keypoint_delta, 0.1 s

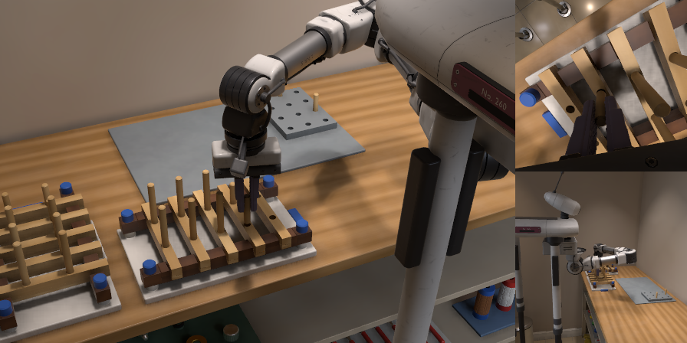R -19 747 986, 0 100 0, -99 0 -13, 11. Base. Camera 855, 0 57 82, 100 0 0

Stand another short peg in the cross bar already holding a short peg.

R500508501489499498510499501 B500500500
